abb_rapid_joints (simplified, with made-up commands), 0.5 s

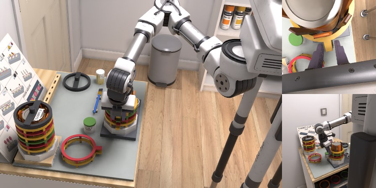R joints 53 103 -99 129 -89 91 165, 605 3 141, 0 -29 -96, -100 0 0, 26. Torso joints 668. Base. Camera 513 894 1005, 2 -77 -64, -99 -9 8
MoveAbsJ [52.8,103.4,-98.9,129.4,-89.5,91.1,165.2], v10, fine, tool0;
g_MoveTo 26.1;
Set_torso [668.1];
Set_base [0.0,0.0,0.0];

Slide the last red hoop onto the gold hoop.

MoveAbsJ [51.9,104.8,-93.8,129.3,-86.2,91.7,158.6], v80, fine, tool0;
